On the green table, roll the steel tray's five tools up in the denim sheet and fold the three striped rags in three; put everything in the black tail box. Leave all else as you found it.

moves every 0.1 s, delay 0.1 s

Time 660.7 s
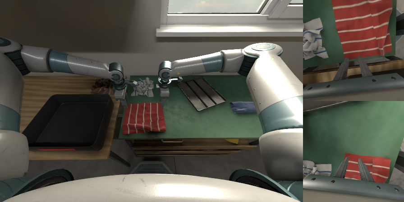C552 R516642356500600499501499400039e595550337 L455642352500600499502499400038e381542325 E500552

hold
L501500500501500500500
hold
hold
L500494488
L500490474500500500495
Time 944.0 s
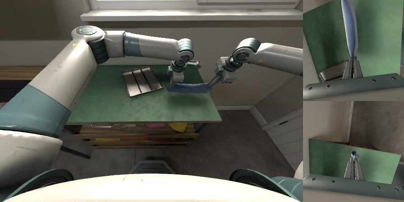C552 R591613370500596528502528404004e650542291 L529613369500596528502528404004e445539342 E500552

R485498477 L484497477
R485498477 L484498477502500500500
R485498477501500500500 L484498477
R485497477 L484498478
R485497477502500500500 L484497478501500500500
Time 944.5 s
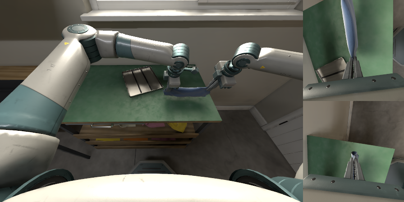C552 R585613361500595530502530405004e651543288 L523613360500595530502530405004e438538342 E500552

R486498479 L486497479
R487498481 L487497481
R490498485 L489498485501500500500
R492498489 L492498489
R495498493 L495498493
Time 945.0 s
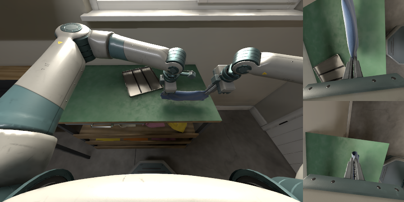C552 R581613354500595531502531405004e652543288 L518613354500595531502531405004e435537342 E500552

L497498496
hold
hold
hold
hold
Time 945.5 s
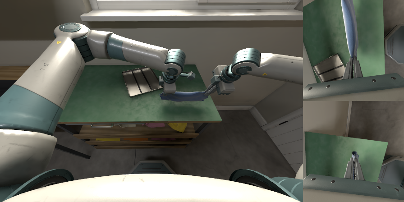C552 R580613353500595531502531405004e652543288 L518613352500595531502531405004e434537342 E500552

hold
B500504500
B500511500
B500518500
R497497499501500499500 B500525500
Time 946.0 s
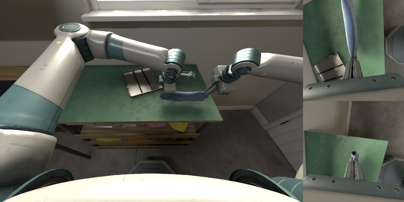C552 R579613353499595531501531405004e652543288 L517613352500595531501531405004e434537342 E500552

B500532500
B500538500
B500544499
B500549499
B500554500
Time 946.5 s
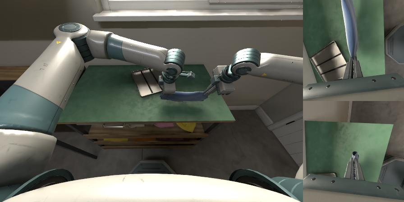C552 R579613353500595531502531405004e654543288 L517613352500595531502531405004e436537342 E500552

B500559500
B500563500
B500565500
B500568500
B500570499
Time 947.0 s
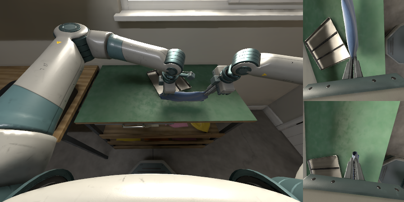C552 R580613353500595531502531405004e655543288 L517613352500595531502531405004e437537342 E500552

B500572499
B500572500
B500572500
B500571499
B500570499
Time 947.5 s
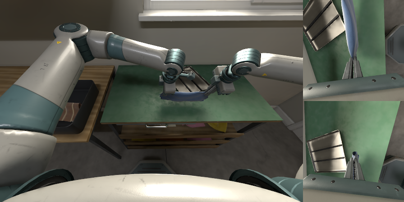C552 R580613353500595531502531405004e656543288 L518613352500595531502531405004e438537342 E500552

B500567500
B500564500
B500561500
B500557500
B500553500
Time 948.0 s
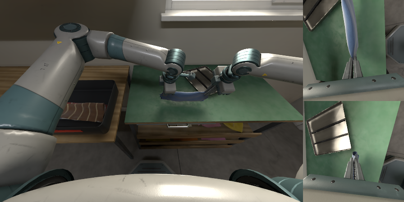C552 R580613353500595531502531405004e655543288 L518613352500595531502531405004e438537342 E500552

B500548499
B500542499
B500536500
R500498498 B500529500
B500523500
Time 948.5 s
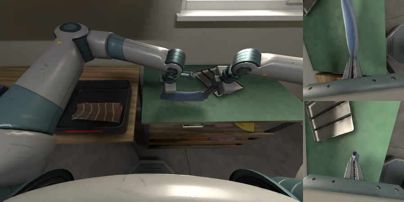C552 R580613353500595531502531405004e654543287 L518613352500595531502531405004e436537342 E500552

B500516500
R500498499 B500509500
hold
hold
hold
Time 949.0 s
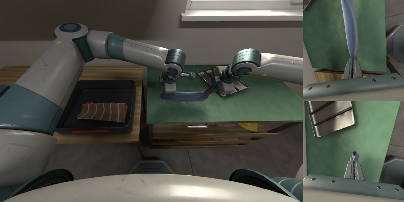C552 R580613353500595531502531405004e652543288 L518613352500595531502531405004e435537342 E500552

hold
hold
hold
hold
hold
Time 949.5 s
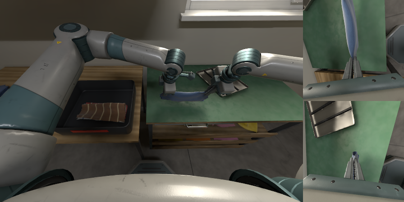C552 R580613353500595531502531405004e652543288 L518613352500595531502531405004e434537342 E500552

L499499499
hold
hold
hold
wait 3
R499498499
